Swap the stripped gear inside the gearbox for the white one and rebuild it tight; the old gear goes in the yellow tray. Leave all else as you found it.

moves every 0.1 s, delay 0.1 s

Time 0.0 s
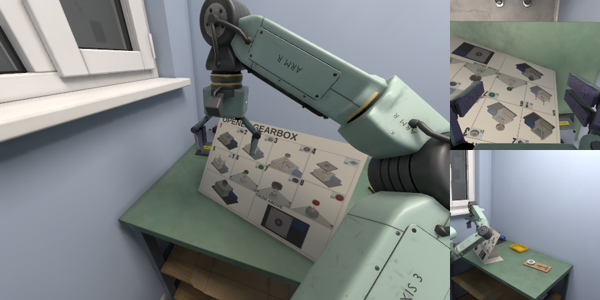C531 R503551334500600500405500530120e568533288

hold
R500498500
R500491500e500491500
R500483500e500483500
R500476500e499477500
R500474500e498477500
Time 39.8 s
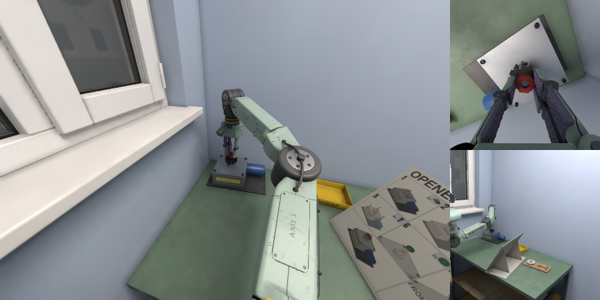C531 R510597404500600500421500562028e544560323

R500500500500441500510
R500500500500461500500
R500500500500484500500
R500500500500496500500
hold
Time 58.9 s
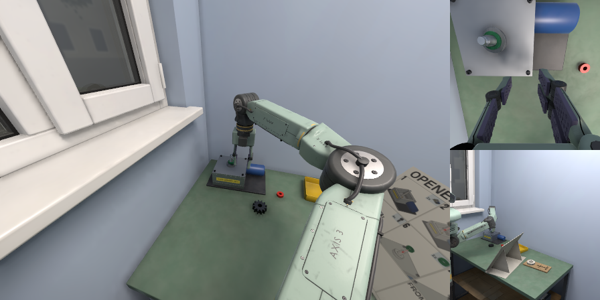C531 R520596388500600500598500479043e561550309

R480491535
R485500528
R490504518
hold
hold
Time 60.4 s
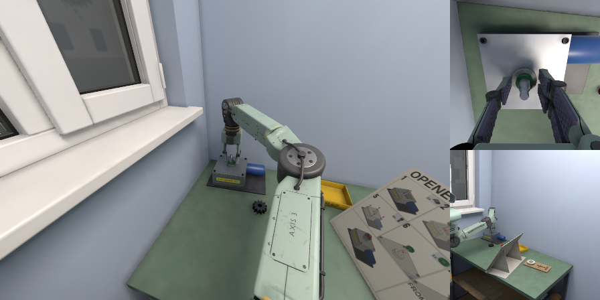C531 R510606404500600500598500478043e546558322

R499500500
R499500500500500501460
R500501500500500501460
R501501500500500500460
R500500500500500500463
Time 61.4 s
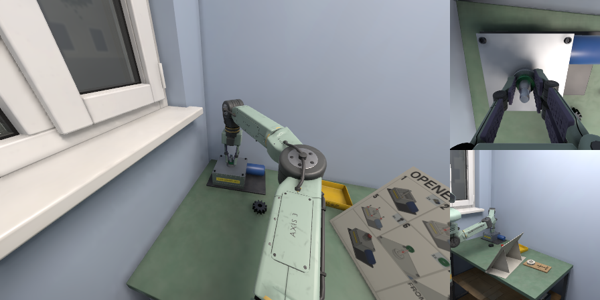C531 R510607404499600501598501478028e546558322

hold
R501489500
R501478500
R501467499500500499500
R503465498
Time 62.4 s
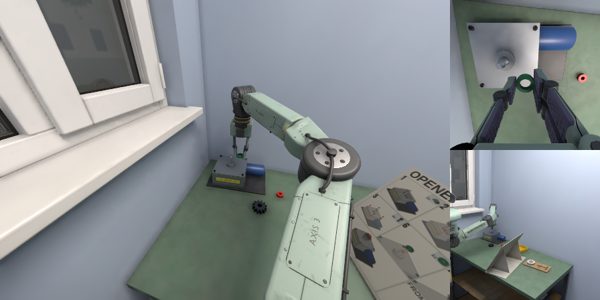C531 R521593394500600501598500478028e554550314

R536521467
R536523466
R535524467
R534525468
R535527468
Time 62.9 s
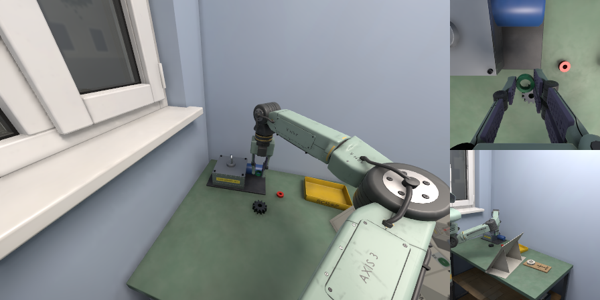C531 R540605377500600501598500478028e574553296

R533527470
R532529471
R529529473
R526530476
R519527483
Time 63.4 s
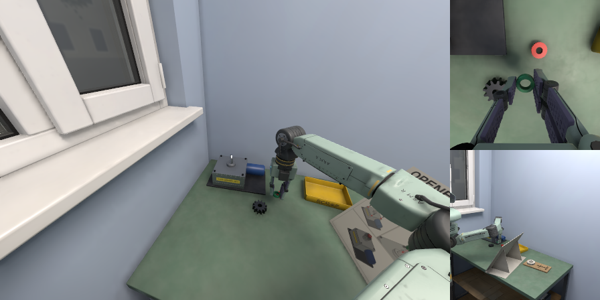C531 R555618363500600501598500478028e587559278

R511525490
R505520495
R501515499
R500508500
hold
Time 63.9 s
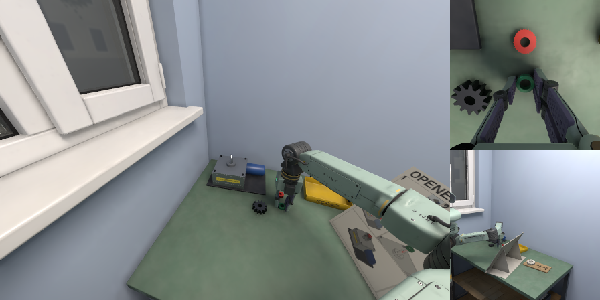C531 R561630358500600500598500478028e591565272

hold
R500500500500500500512
hold
hold
hold
R500498500
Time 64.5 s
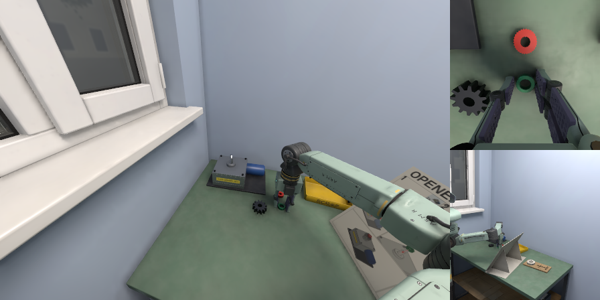C531 R561631358500600500598500478039e591565273

R499490500
R497480502500503500486
R489473508500517500500
R479471515500532500500
R471471521500544500500
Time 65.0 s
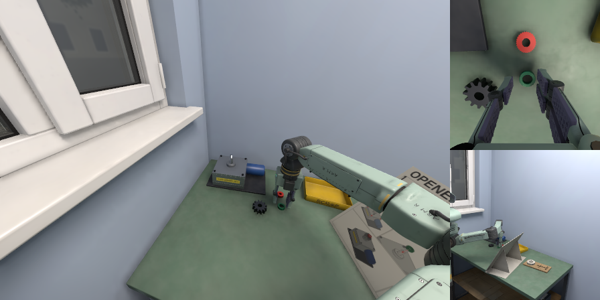C531 R560625358500600500597500475039e590561274

R466473524500549500500e480483530
R464476525500552500500e480494534
R463479526500552500500e478494534
R462481527500553500500e477497534
R461483527500552500500e474496534
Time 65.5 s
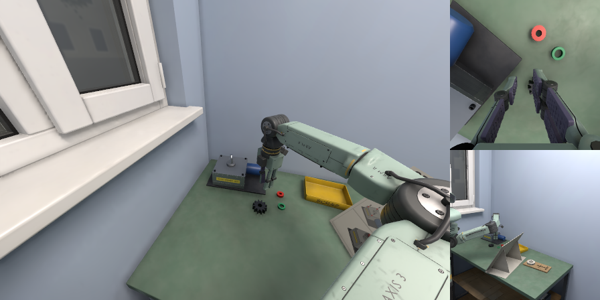C531 R544611370500600500548500412026e580553289

R463489525500548500500e473493529
R465492524501545500500e472490526
R472499519501534500500
R481506514501523500500
R491506508500511500500
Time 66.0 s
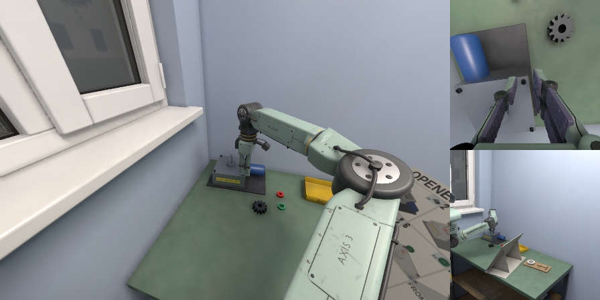C531 R524605384500600500460500408026e566550304

R496503503500504500500
hold
hold
R501503499501500500492
R501507498
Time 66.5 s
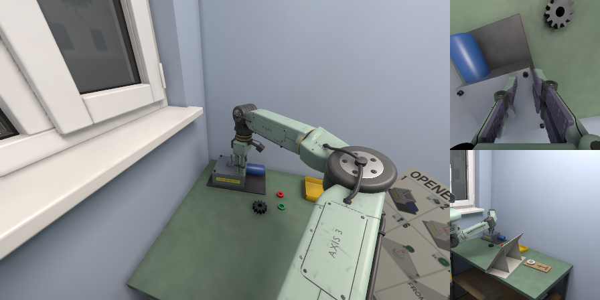C531 R521606386500600500451500413026e564551307

R501509498
R500508499
R500505500
hold
hold
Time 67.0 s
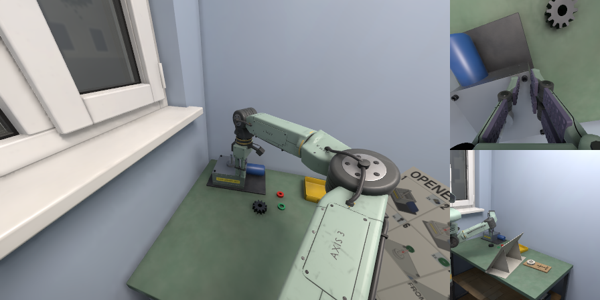C531 R521610385500600501451501413018e565552306

R500500500500500501482
hold
hold
hold
hold
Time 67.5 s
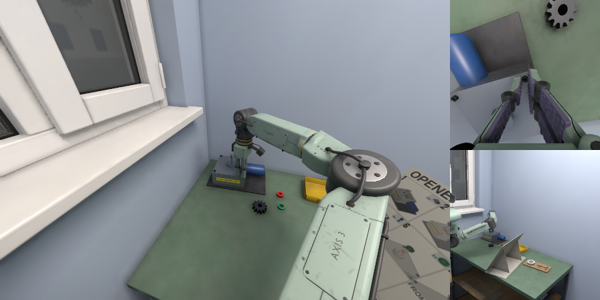C531 R521610385500600501451500413009e565552306

hold
hold
hold
hold
hold
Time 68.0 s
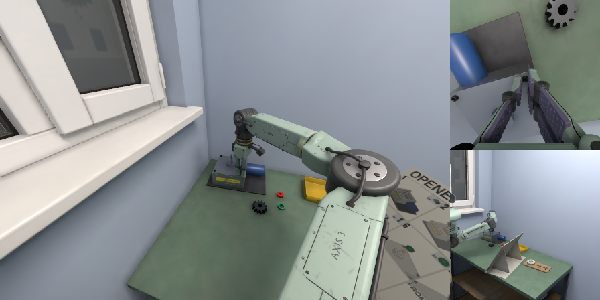C531 R521610385500600501451500413008e565552306

R499500499500475500500
R499500497500450500500
R499500496500438500500
R500500496500439500500
R501500496500437500500
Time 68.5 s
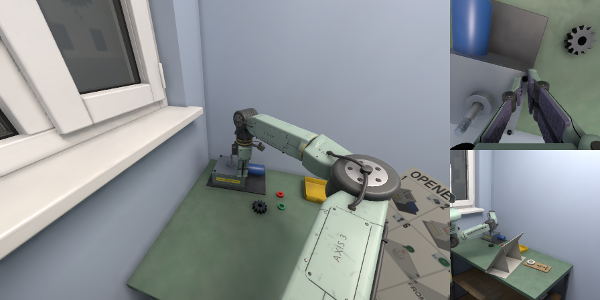C531 R521610384500600501516501401008e567555306

R501500496499439500500
R502500497499437500500
R503500497499437500500
R503500497500439500500
R503500498500438500500
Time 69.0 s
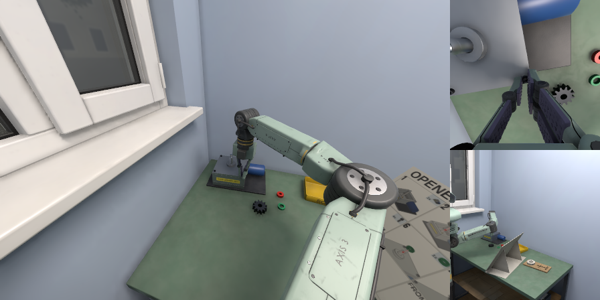C531 R522610383499600500596501472008e569560306

R503500499499439500500
R504500500499437500500
R504500500499438500500
R503500501500438500500
R503500501500438499500e499499501
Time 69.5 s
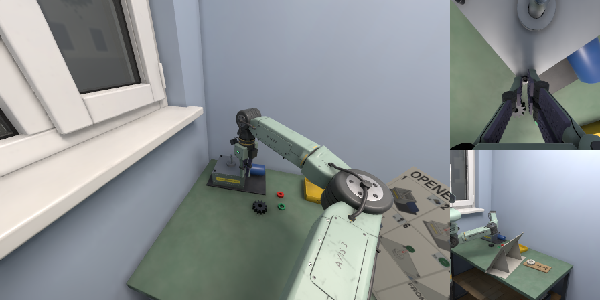C531 R524610384499600500568501573008e569565307

R502500502500438499500
R502500502500437499500
R501500503499438500500
R500500503499437500500
R500500502500438500500e498496501
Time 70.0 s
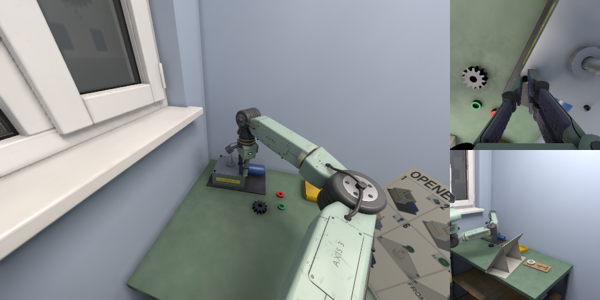C531 R524610385500600500475500597008e569567309

R499500502500438500500e498491499
R498500502500438500500
R498500501500438499500
R498500500500442500510
R499501500500462500508
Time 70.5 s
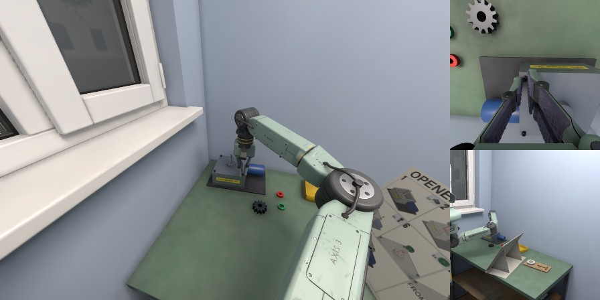C531 R523610386500600500400500510008e568566309

R500501500500483500500
hold
hold
hold
hold
R501500500500525500500
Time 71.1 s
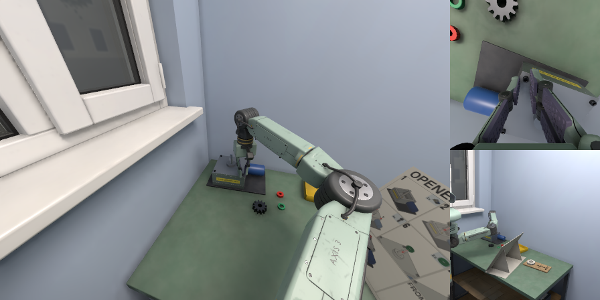C531 R523610386500600500401500485016e568567310

R502500500500550500500
R503499499500560500500
R503499498500561500500
R503500498500563500500
R502500498500562500500
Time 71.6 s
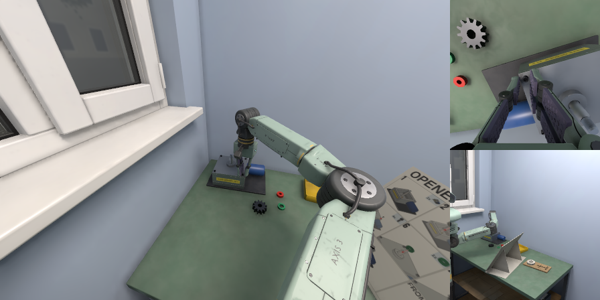C531 R523610386500600500419500559016e568565309

R502500497500563500500
R501500496500561500500
R500500496500562500500
R499500497500562500500
R499500498500563500500
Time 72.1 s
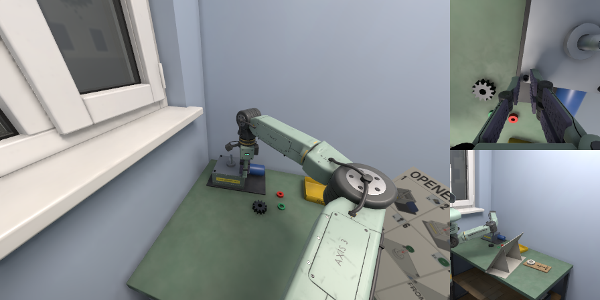C531 R524610384500600500506500600016e569560306

R498500497500562500500
R497500498500563500500
R497500498500561500500
R497500499500562500500e498494499
R497499500500562500500e499499500
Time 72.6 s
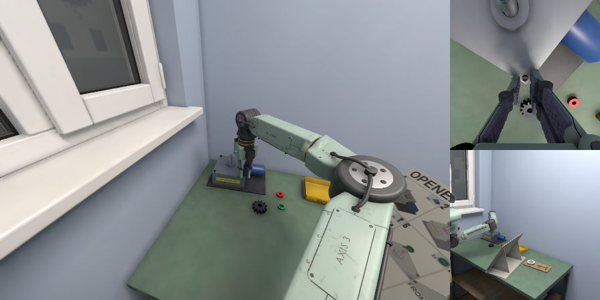C531 R523610383500600499596500527016e568554305

R497500501500562500500
R497500502500562500500e499502502
R497500502500562500500
R497500503500562500500e498499501
R499499503500562500500e499502502
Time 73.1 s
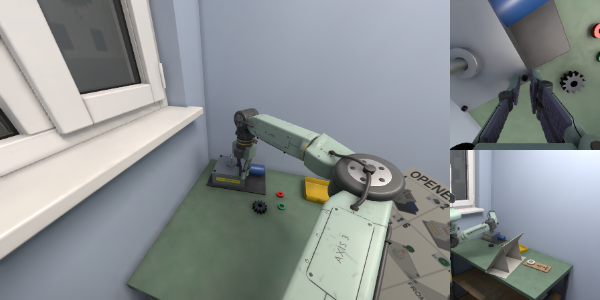C531 R521610383499600500567501426016e567554305

R499500503500563500500
R500501504500562500500
R500500503500558499492
R501499502500539500500
R501499501500516500500
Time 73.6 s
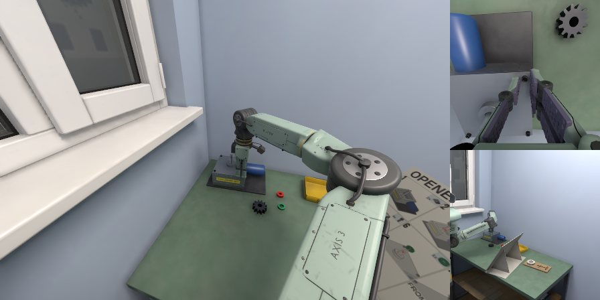C531 R521610385500600500463500407016e565550306

hold
hold
hold
R500501499500500500497
hold
hold
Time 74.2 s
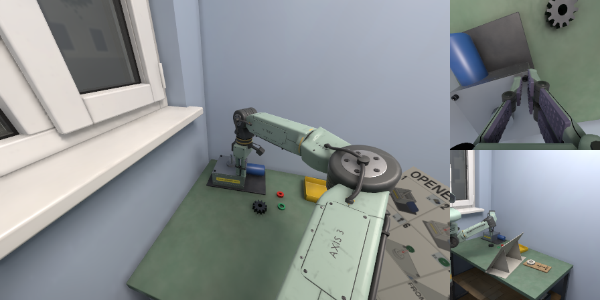C531 R521610385500600501451500413008e564549305

R500501498500475500500e504509502
R499501497500450500500
R500500496500437500500
R501501496500437500500
R501501496499437500500
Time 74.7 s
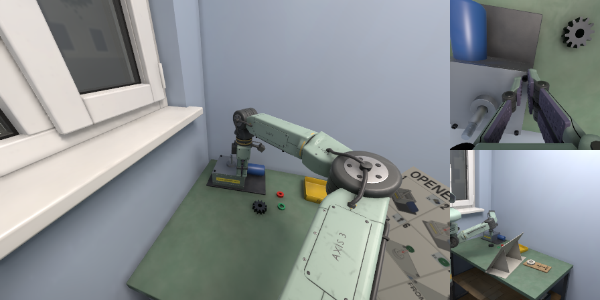C531 R521610384500600501503501400008e566553306

R502501496499437500500
R503501497499437500500
R503501497500437500500
R503501498500439500500
R504501499499438500500
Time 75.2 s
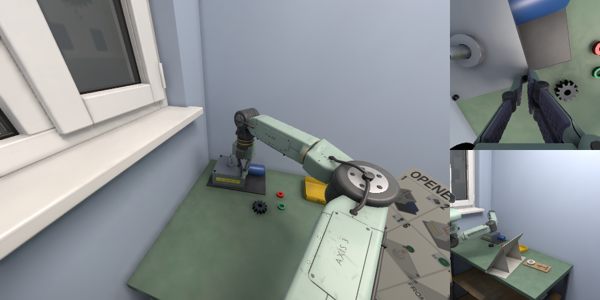C531 R522610383499600500592501460008e569559306

R504501499499437500500
R504501500500437500500
R503501501500437500500
R503501501500438499500
R502500502499437499500
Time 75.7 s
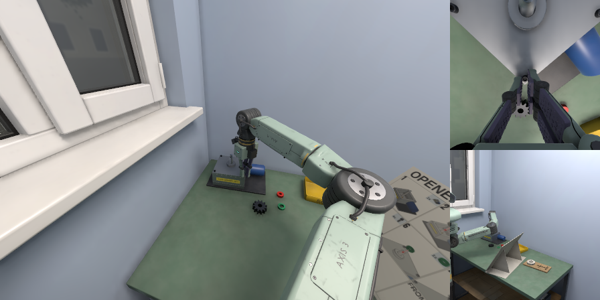C531 R523610383499600500583500556008e570564307

R502501502499439499500e498498501
R501501503499438500500
R501501503500439500500
R500501502500437500500
R499501502500437500500
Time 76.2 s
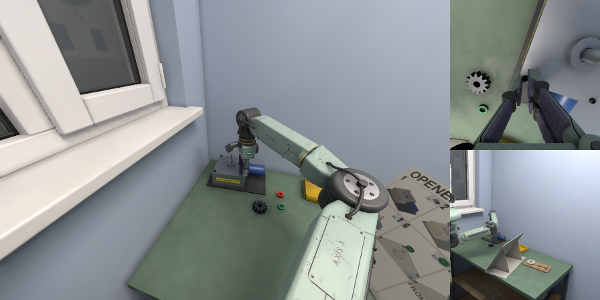C531 R524610385500600500476500597008e569566308

R498501502499438499500e497498502
R498501501500438499500e497492501
R498501501500439500500
R498501500499442500508
R498501500499461500500
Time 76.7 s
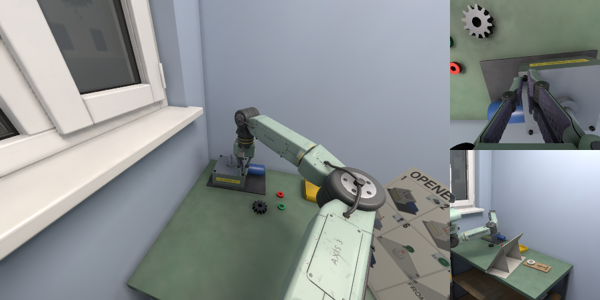C531 R523610386500600501402500521008e568565309

R499501500500484500500
hold
hold
hold
R500500500
hold
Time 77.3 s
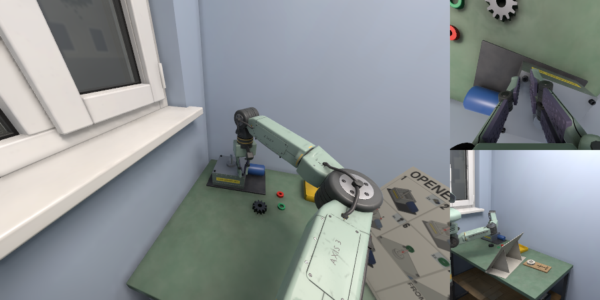C531 R522610386500600500401500485016e568567310

hold
R502500500500525500500
R503500499500549500500
R503500499500560500500
R503500498500562500500
R503500498500562500500
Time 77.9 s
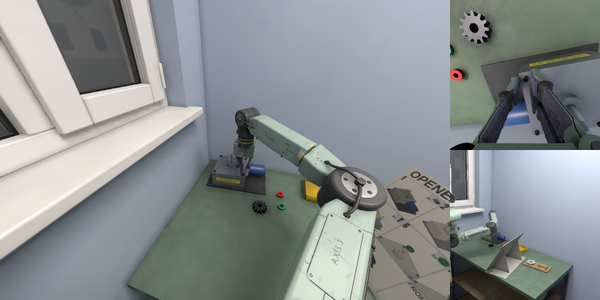C531 R523610386500600500408500540016e568565309

R502500497500562500500
R501500497500563500500
R501500497500563500500
R500500497500562500500
R499499497500561500500
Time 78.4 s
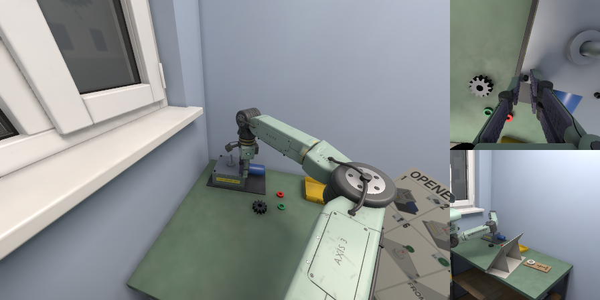C531 R524610384501600499507501600016e568560307

R498499497500562500500
R498500497500561500500
R497500498500563500500
R498500499500561500500e499494498
R497500499501562500500e500497499
